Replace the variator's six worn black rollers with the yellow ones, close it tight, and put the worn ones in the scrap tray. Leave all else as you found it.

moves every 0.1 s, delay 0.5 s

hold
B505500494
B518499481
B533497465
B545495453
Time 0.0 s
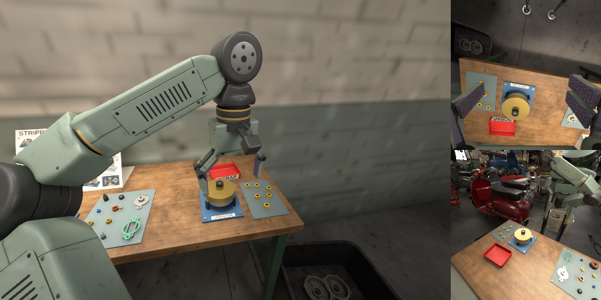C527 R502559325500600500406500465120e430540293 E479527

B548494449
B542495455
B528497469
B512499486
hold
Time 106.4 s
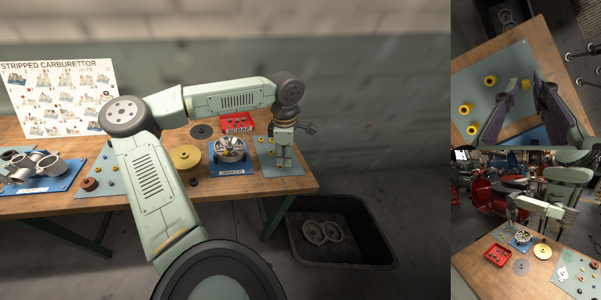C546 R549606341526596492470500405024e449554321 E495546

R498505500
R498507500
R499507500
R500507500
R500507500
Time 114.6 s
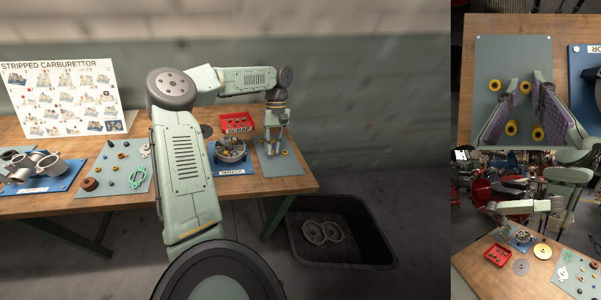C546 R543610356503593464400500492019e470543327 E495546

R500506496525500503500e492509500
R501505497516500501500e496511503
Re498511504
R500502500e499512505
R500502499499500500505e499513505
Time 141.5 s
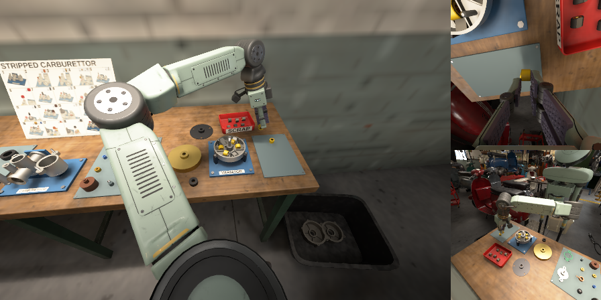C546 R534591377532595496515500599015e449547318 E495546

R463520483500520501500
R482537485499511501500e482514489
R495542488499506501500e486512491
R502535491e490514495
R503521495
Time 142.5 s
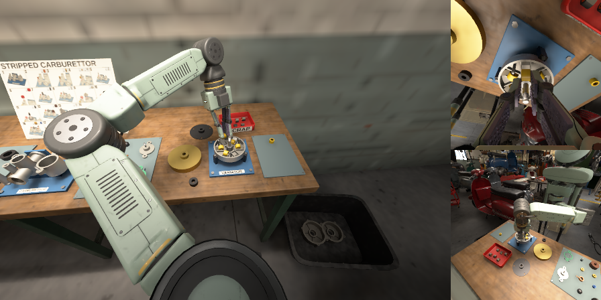C546 R498596362518595473582501557015e433555308 E495546

R501508498
R501507499
R500504499
hold
R500500500
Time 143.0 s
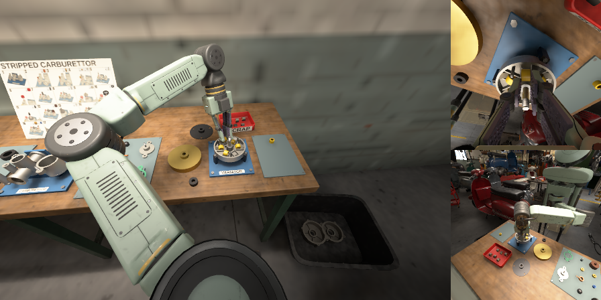C546 R498598362518595473582500557015e432556308 E495546

hold
R500500500500499500510
R500500500500500500504
hold
R500498501
R499495501
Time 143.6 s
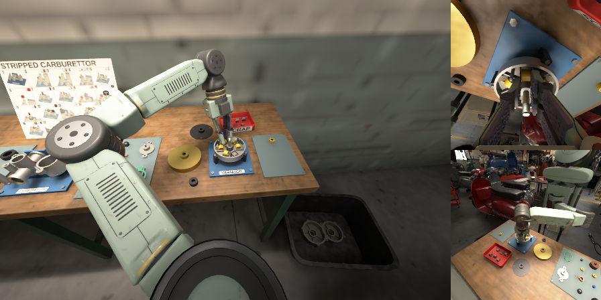C546 R499601361518595473582500557015e432557308 E495546

R498484503
R496472506
R495460509501500500500
R499457510503500502509
R520469511509500507500
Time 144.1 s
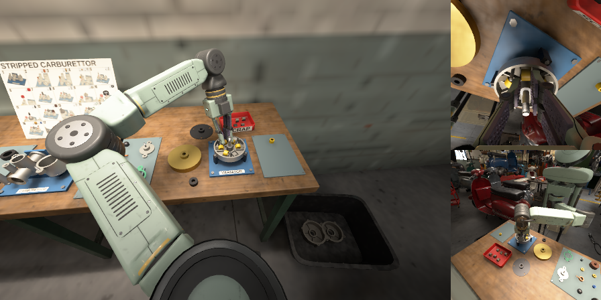C546 R499600361518595473582500557018e432557308 E495546

R544488511515500511500
R555499510520500515500
R553504509522500516500e532481514
R551508508524500516500e534492520
R548512508524500516500e536500523
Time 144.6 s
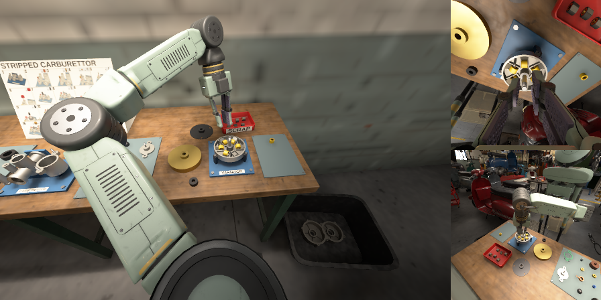C546 R498582366516596477582500557021e436549309 E495546

R548518507524500516500e543500523
R544524507523500515500e546506524
R539533506522501515500e548509523
R533541504521501514500e548508518
R521540502517500511500
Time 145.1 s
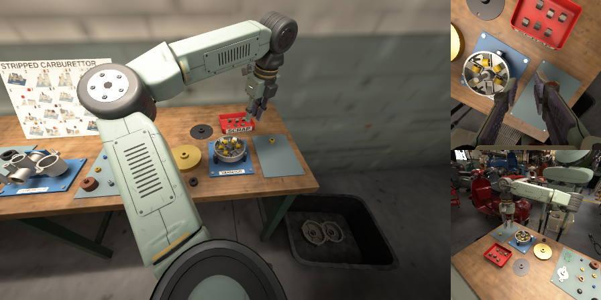C546 R526583371488598516582501557028e453538316 E495546

R510533500511500508500
R503520500506501504500
hold
hold
hold
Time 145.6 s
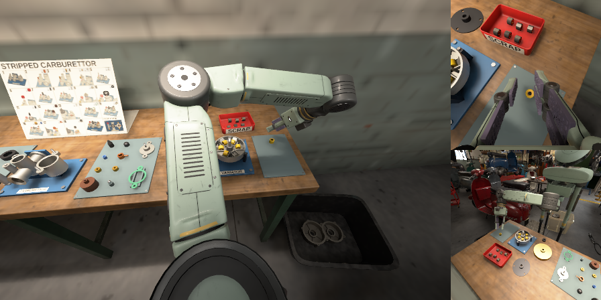C546 R547600373463577552582500557028e478540328 E495546

R500504499
R501507498
R501510498
R500512499
R500510500
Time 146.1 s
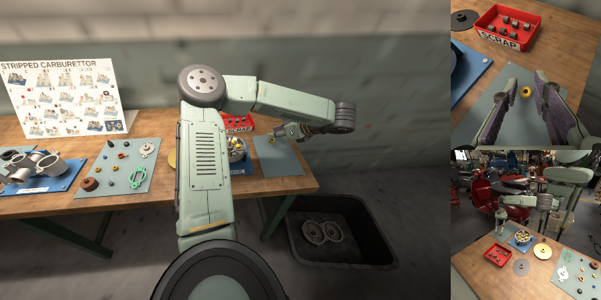C546 R548606374460570558582500557028e485543330 E495546

R500506501500500500489
hold
hold
hold
hold
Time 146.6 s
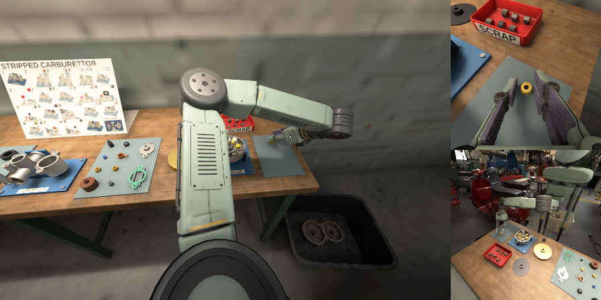C546 R548611373460571558582500557028e486545331 E495546

hold
R500500500499500499500
R500498500496500497500
R499496501492499495500
R498496503486499490500
R497497504481500486500
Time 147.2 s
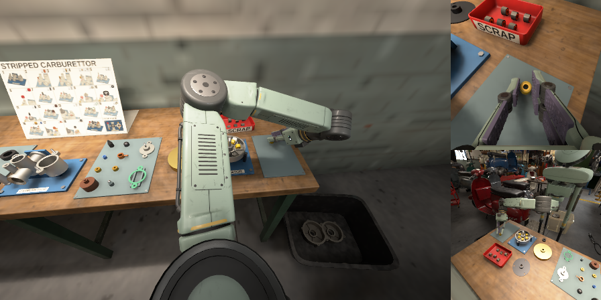C546 R548612373460571558582500557019e486546332 E495546

R496498505478500484500
R497499504478500484500
R498500504478500484500
R497501504478500484500
R497502504478500484500
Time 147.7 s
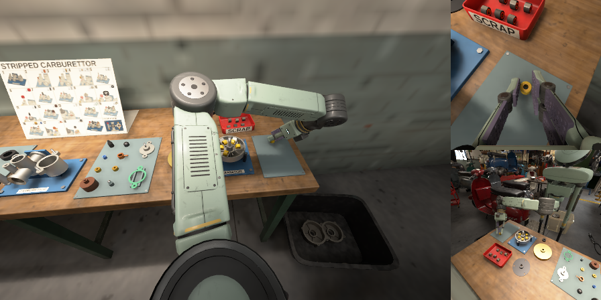C546 R548611374468583545582500558019e481547331 E495546

R498503504478500484500
R498505503478500484500
R498506503479500485500
R498505503487500490500
R499503501
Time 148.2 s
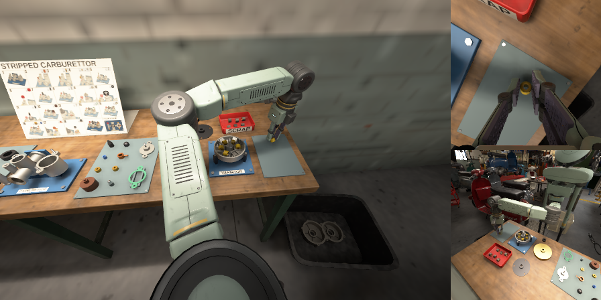C546 R546610376496600506582500558019e470557332 E495546

R500501500
R500502501501500501505
hold
R500501500
hold
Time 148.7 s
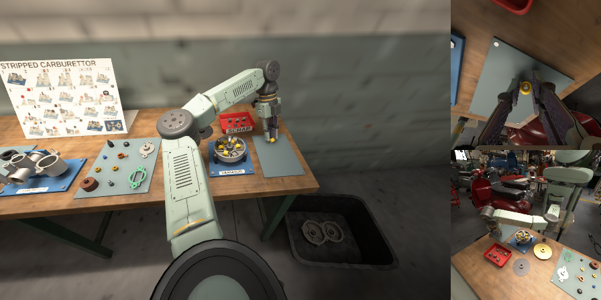C546 R545613378519594473582500557019e469570333 E495546

R500498500500501500500
R500492500502506501500
R501485500505513503500
R502486499509524505500e510476499
R503492498513534505500e509476499
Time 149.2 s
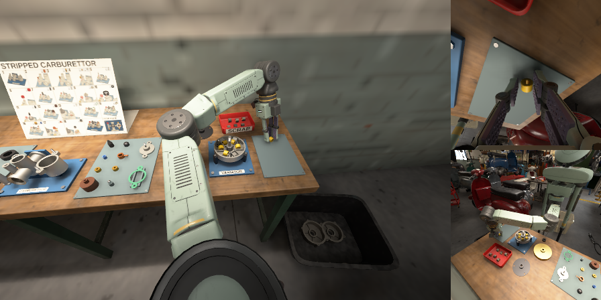C546 R545613378519595473582500557024e469570334 E495546

R502496498516538504500
R502497498516538502500
R501496498516538499500
R501497498516538497500
R501498498516538494500
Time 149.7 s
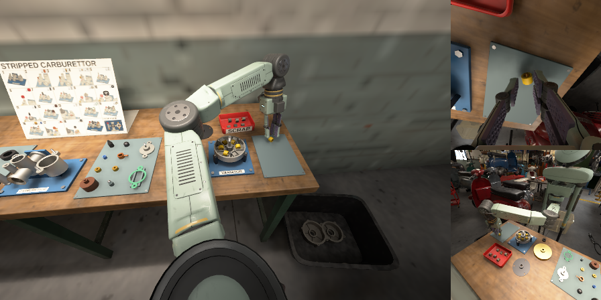C546 R546608378507598480595500533024e472564334 E495546

R502500499514538492500
R502500500512538491500
R502501500511536490500
R501500500506522493500
R500500500502507497500
